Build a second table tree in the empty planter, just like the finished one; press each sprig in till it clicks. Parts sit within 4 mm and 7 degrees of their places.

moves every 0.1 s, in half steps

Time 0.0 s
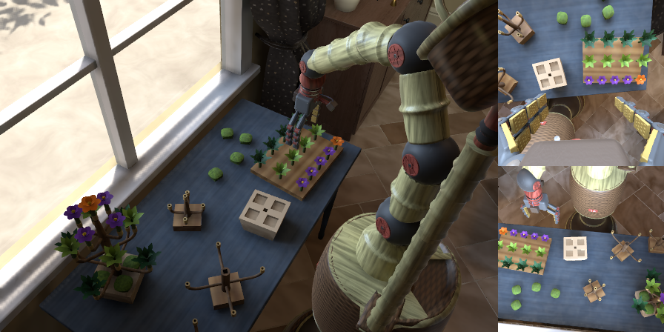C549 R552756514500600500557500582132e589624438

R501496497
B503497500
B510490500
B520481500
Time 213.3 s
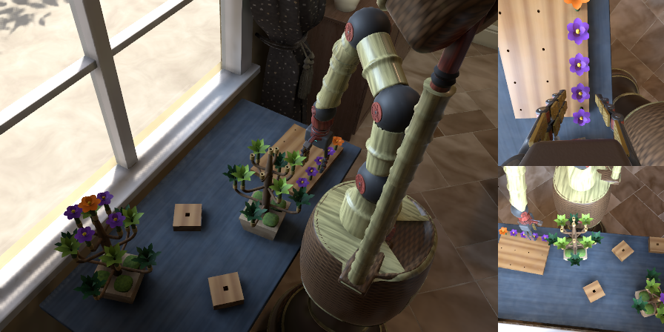C549 R571818535500600500581500442062e581651500

R499546498
R500540496
R501526497
R501512497
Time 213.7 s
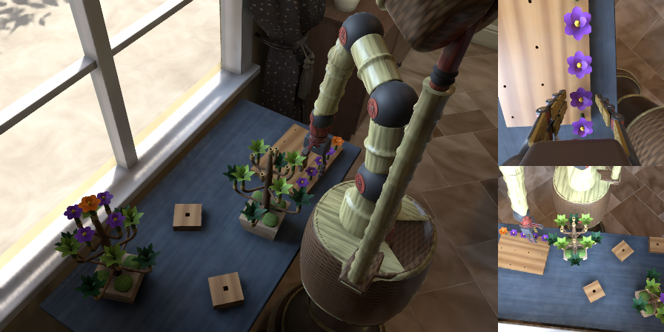C549 R571827535500600500581500441062e579658505

R501502497
hold
R501496497500500500467
hold
hold
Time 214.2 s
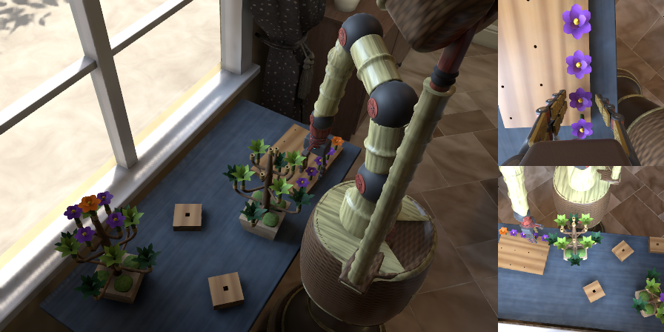C549 R571827535500600500581500441062e579658506

hold
hold
hold
hold
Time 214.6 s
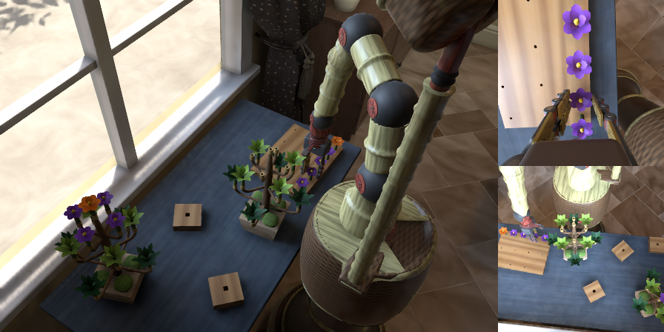C549 R571827535500600500581500441044e579658506

hold
hold
hold
hold
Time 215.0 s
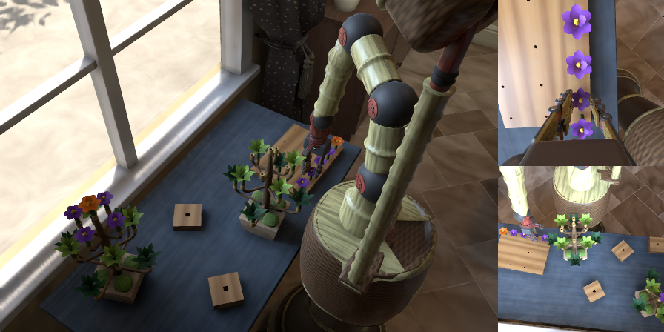C549 R571827535500600500581500441034e579658506

hold
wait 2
R501488497
R501476497
R500460500
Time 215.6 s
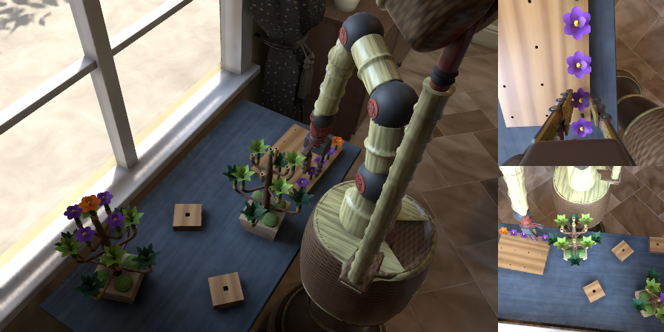C549 R571825535500600500581500441033e579657504

R499446498
R494422496500494500500
R490404494500488500500
R480394490500478500500
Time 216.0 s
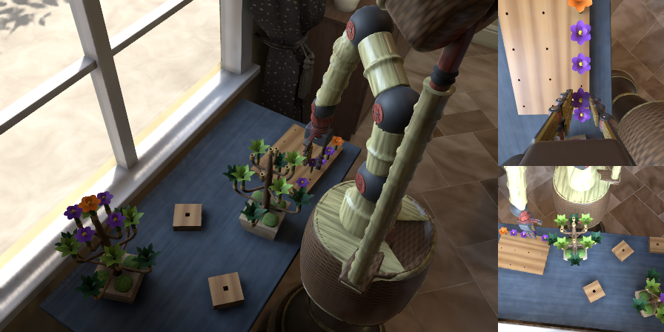C549 R570811535500600500583501445033e581646494

R472394487499470498500
R464396484497464499500
R457400481498462501500
R452402479498462501500
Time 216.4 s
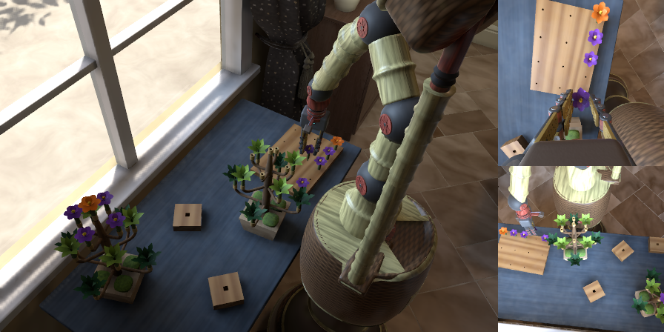C549 R563790532500600501594500465033e582634478

R450404475498462501500
R448404474498462501500
R445406473498462501500
R444408471498462501500
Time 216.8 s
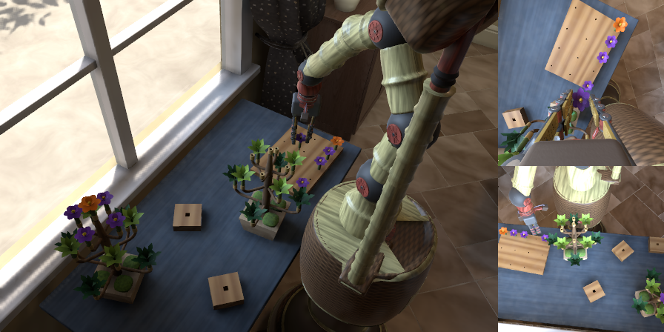C549 R552771527500600501600500491033e584626462

R445410469498462501500
R444410467498462501500
R442410463498462501500
R440414462498462501500
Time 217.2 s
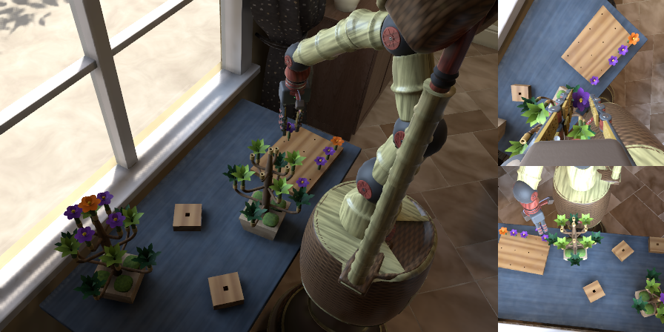C549 R540753520500600501598500518033e588622451

R438418459498462501500
R432426455498462501500
R428434452498462501500
R426452447498464501500
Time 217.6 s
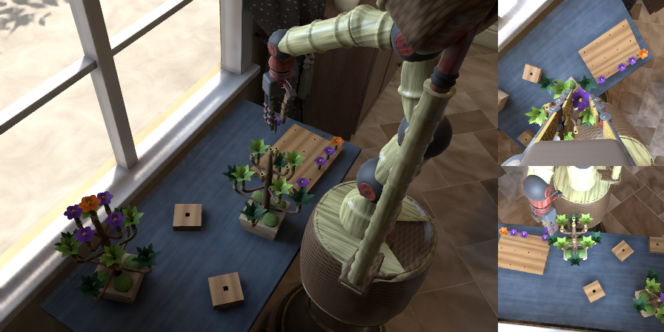C549 R527738511501600501590499543033e591620445

R428466444498470501500
R440484445498478501500
R452492452498486501500
R469500464
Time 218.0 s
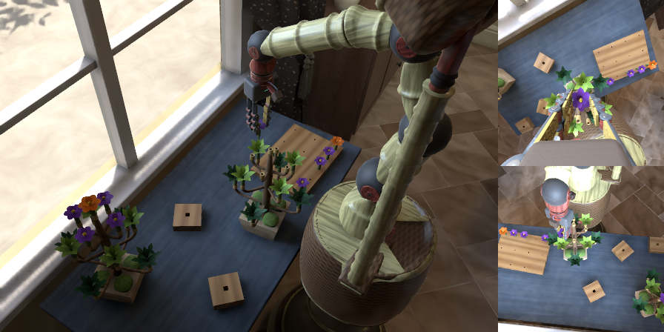C549 R514734500501600501582499558033e589619444

R482500476
R492500488
hold
hold
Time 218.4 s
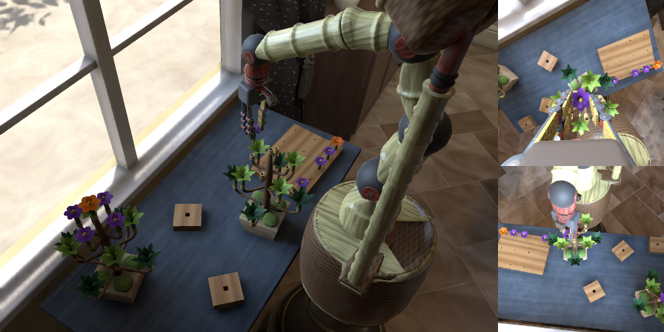C549 R511734497501600500581499558033e589619444

R503498501500498500500
hold
hold
hold
hold
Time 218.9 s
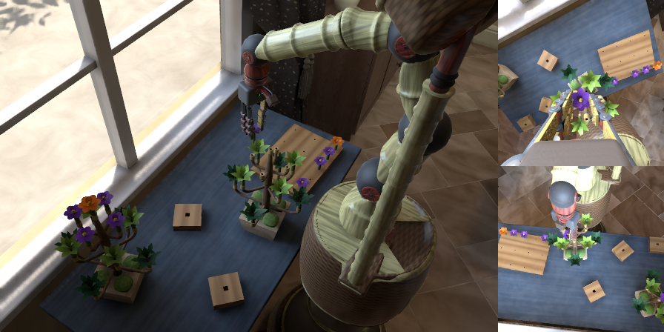C549 R511735497501600500581499559033e588619444

R505496502
hold
hold
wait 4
R502502490
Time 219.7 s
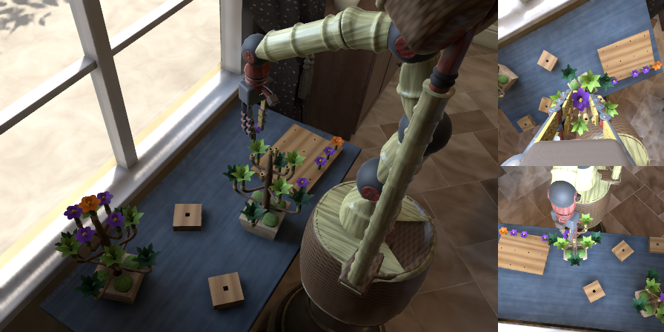C549 R511734497501600500581499559033e588619444

R499506479
R496514469499500503500
R495520467
R499522479
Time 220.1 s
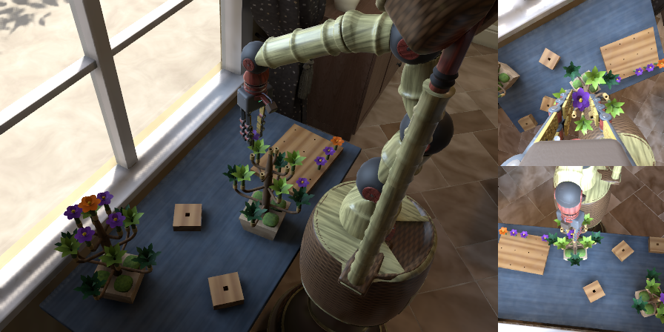C549 R510737492500600500581500559033e589620443

R501520493
R503518501
R503516501
R504514500
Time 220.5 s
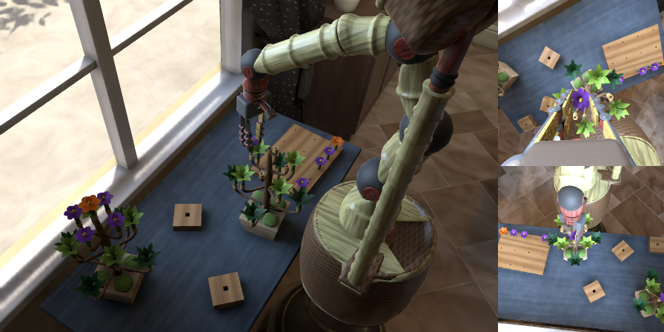C549 R509742491500600500581500559033e587620444

R504512500
R504506500
hold
hold
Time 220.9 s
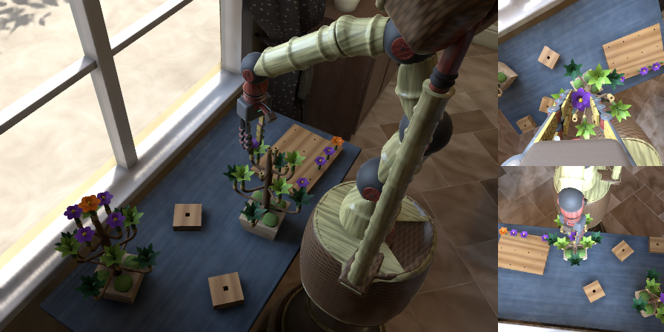C549 R510744491500600500581500559037e587620445

hold
R495506504497500493500
R489514505493500486500
R491518504494500487500
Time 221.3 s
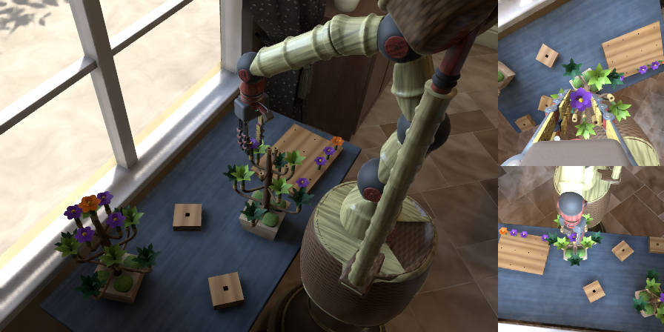C549 R508745491504600498581498559042e582621448

R503518501
R515520495499500498500
R519522493
R516524492
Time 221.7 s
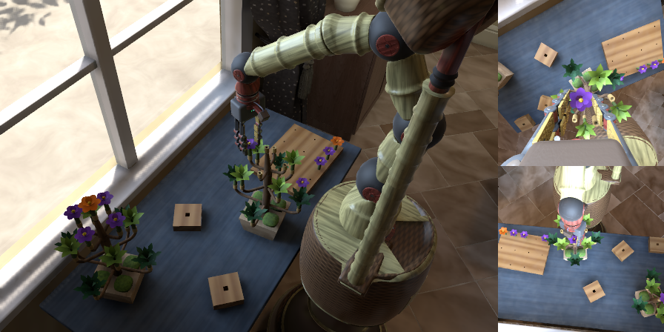C549 R508746492505600497581497559044e580621448

R513528494
hold
R515528495
hold
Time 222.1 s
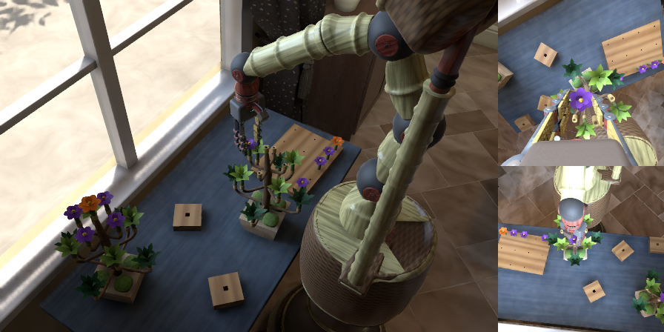C549 R507746492506600497581497559044e579621449

hold
R513518496
R512508497499500498500
R515500495503500505500
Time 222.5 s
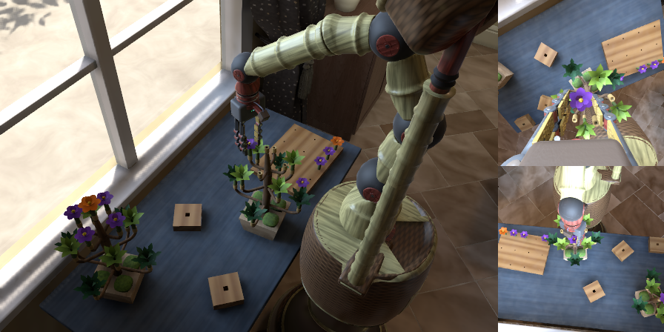C549 R507746492506600497581497559044e580621448

R521492492506500513515
R519492493505500511500
R512496497
hold
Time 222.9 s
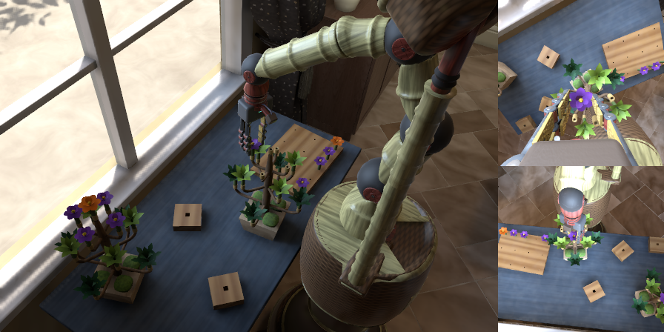C549 R510745490500600500581500559045e586621445

hold
hold
hold
hold
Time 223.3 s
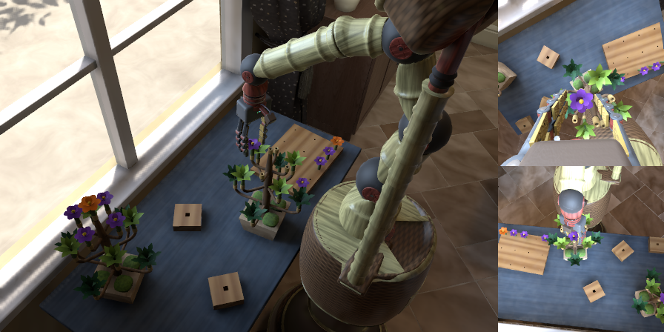C549 R510745491500600500581500559059e586621445

hold
hold
hold
R503488501
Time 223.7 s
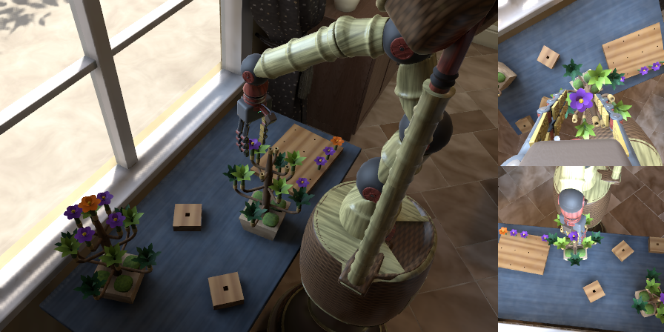C549 R510745491500600500581500559059e586621445

R504474500
R504456500
R506442504
R525430519
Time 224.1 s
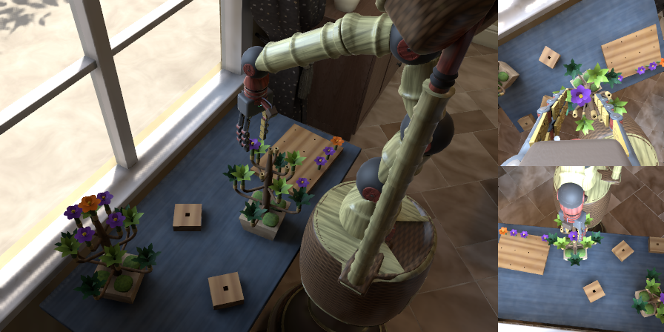C549 R510738491500600500581500559059e590620443

R549430536500502500500
R572458552498504501500
R585496561500506500500
R587534565499506498500
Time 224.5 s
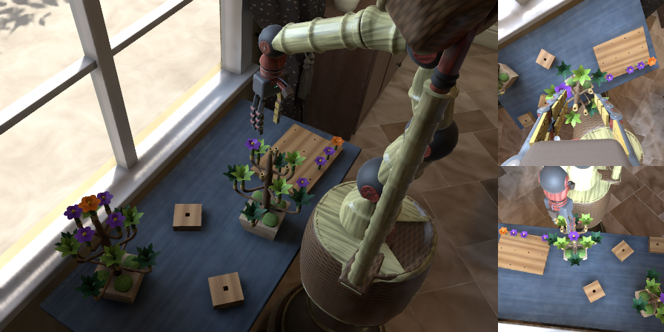C549 R523729500499600500582501557059e597619438

R582554560501506497500
R577570554501508497500
R574574548502508499500
R575580544502506499500
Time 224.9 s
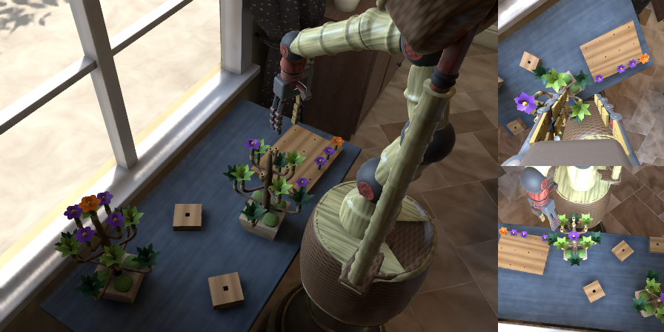C549 R538742511499600499585502552059e594620442

R572582543502506499500
R570586539502506499500
R567588537504506498500
R562592532504506498500
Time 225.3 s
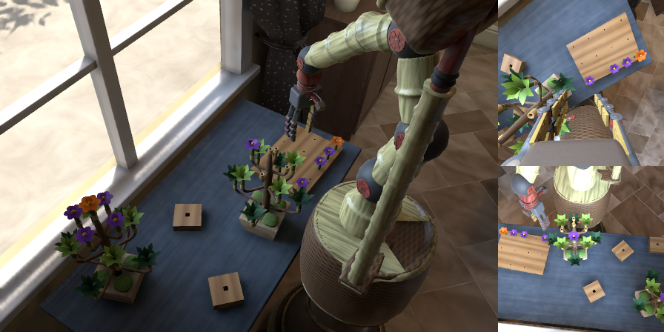C549 R552759520499600499587502549059e590622451

R557596526502506499500
R549602519502506499500
R540606514502506499500
R529610504502506499500
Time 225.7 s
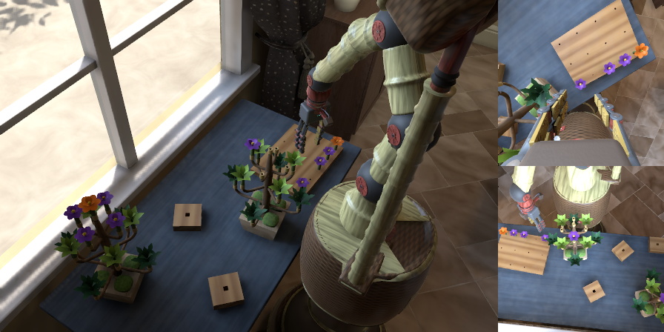C549 R561780525499600499589502545059e585628466

R519612498502506499500
R507610488502506499500
R497604484502506499500
R490590480502504499500
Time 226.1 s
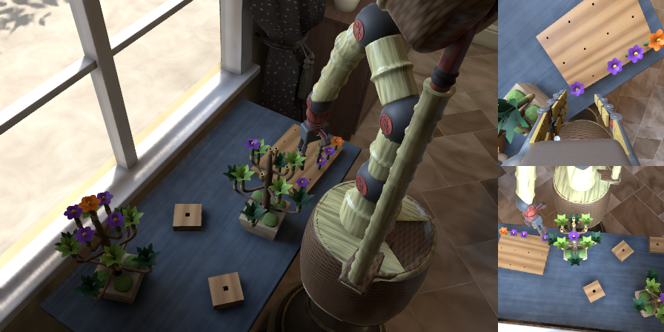C549 R563803524499600499591501541059e580639483

R488572479
R490550483503502501500
R493530486
R498514492
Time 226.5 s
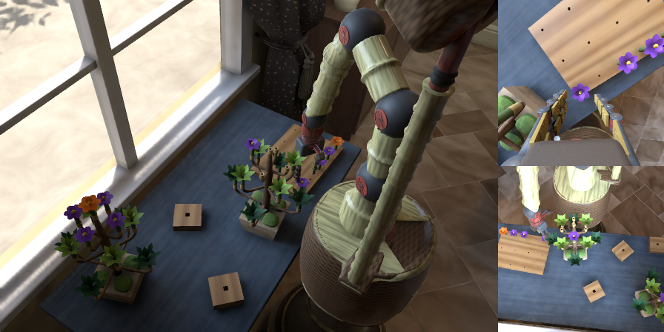C549 R561815521500600500592501540059e575647490

hold
hold
hold
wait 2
R498498496
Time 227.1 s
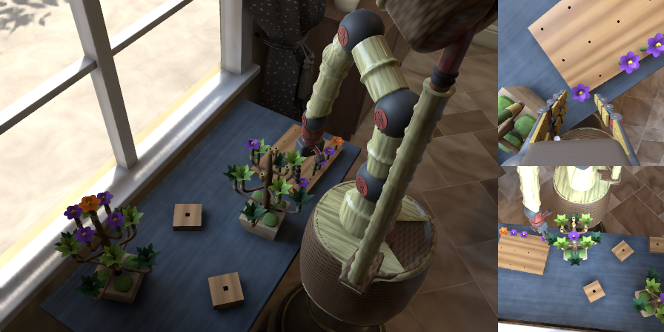C549 R561815521499600500592501540059e574647491

hold
R498498496
hold
hold
R501496497
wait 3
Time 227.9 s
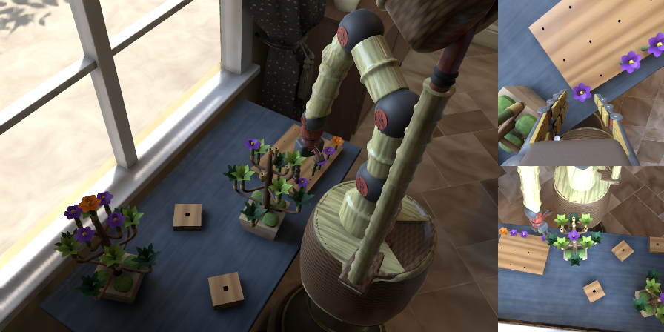C549 R560815521499600500592501540059e574647491

R502512499
R504526500499498498500
R504542498
R502546499502498499500
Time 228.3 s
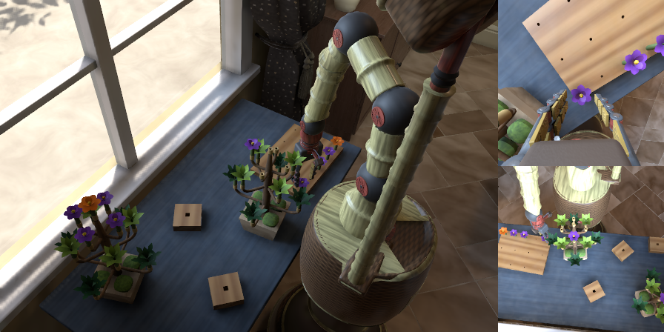C549 R561822521500600499591500540059e572651495

R504540498
R504526498
R501512497
hold
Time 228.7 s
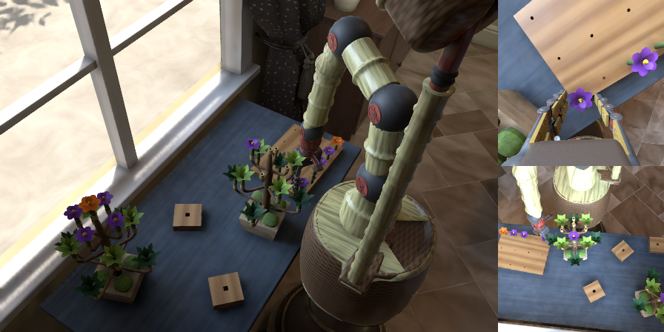C549 R561827521500600500591500541059e571657499

hold
R502496499500500500470
hold
hold
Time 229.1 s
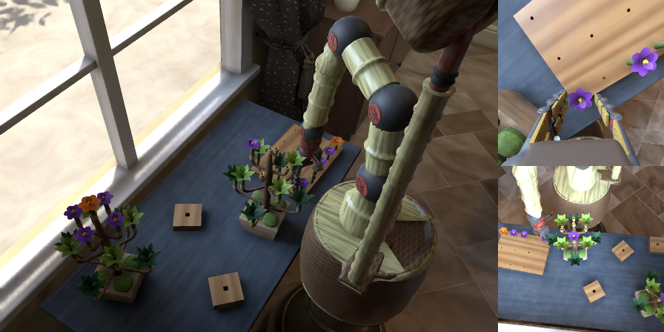C549 R561827521500600500591500541059e571657499

hold
hold
hold
hold
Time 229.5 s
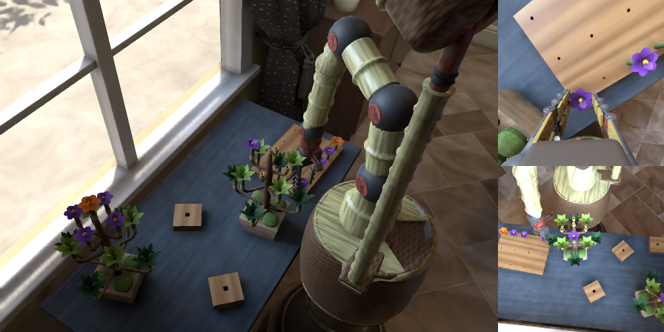C549 R561827521500600500591500541045e571657499

hold
hold
hold
hold
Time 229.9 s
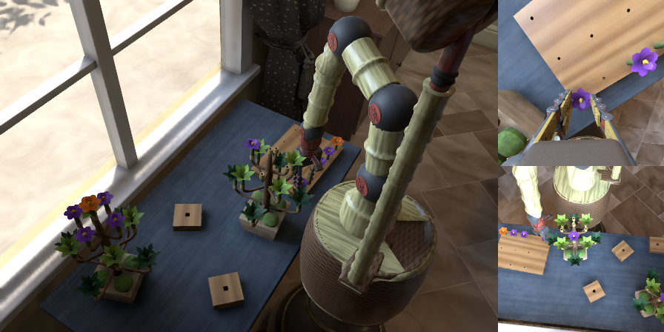C549 R561827521500600500591500541036e571657499

hold
hold
hold
R499488498
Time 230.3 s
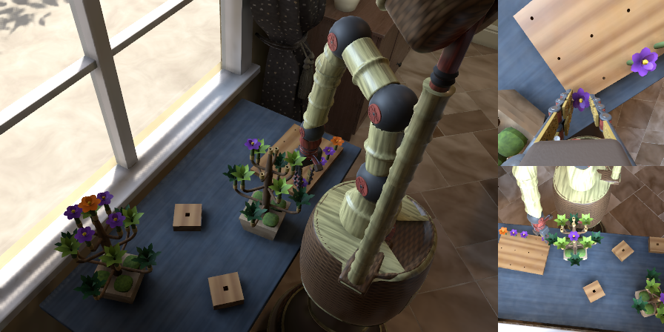C549 R561827521500600500591500541033e571657499

R499476498
R499460498e510474471
R502446499
R504422500
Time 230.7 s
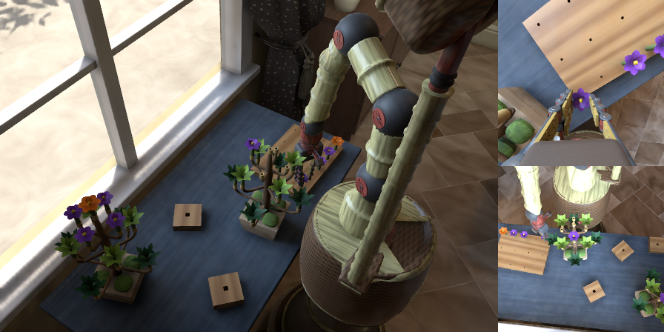C549 R561819521500600500591500541033e573651493

R506402504500498500500
R507390505500494500500
R507388505497494499500
R502388504497494499500
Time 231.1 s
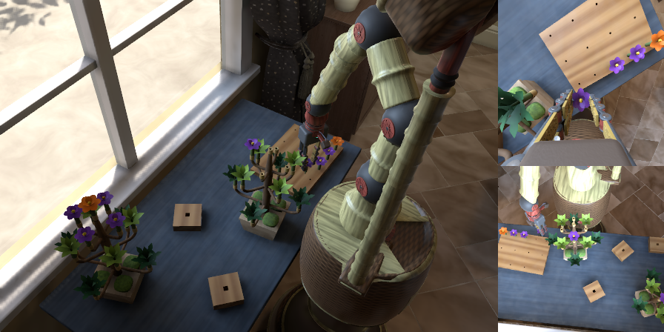C549 R562797522500600500590500544033e580637478

R496388500497494499500
R488388494500492500500
R481390489500492500500
R474392484498494501500
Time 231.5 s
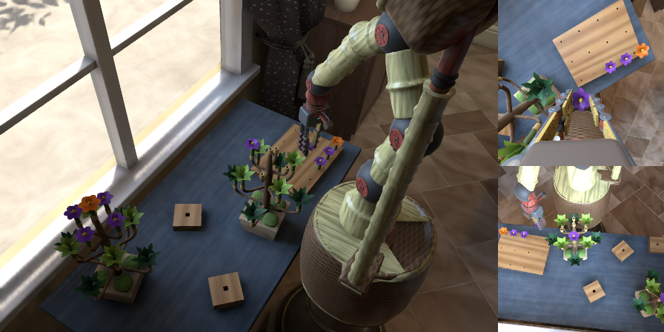C549 R559774521500600501587500549033e587627460

R468394480497494499500
R466396476497492499500
R464398471498492501500
R460402464498494501500
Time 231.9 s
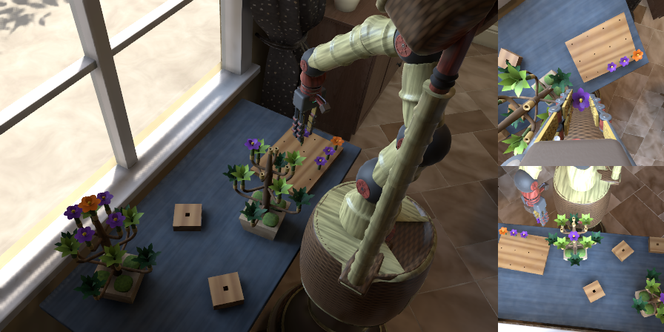C549 R552754516500600501585500553033e593622445

R459406456498494501500
R455414444498492501500
R455424435498492501500
R460444422498494501500
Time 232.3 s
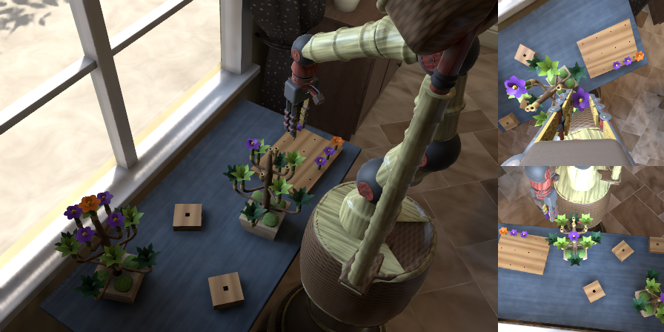C549 R543737504500600501582499557033e601620433

R465462415498494501500
R475480421
R483490433496498502500
R490498452
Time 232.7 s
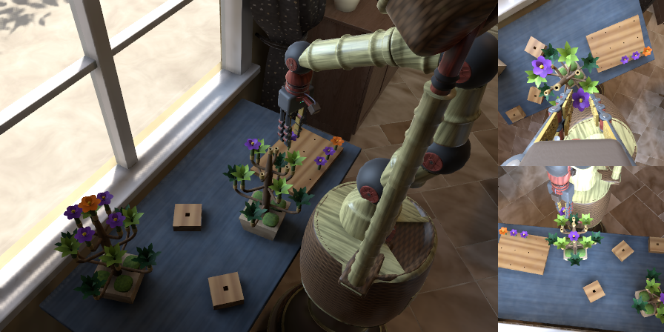C549 R538734488500600501581499559033e610621427

R493500468
hold
R502500495
hold
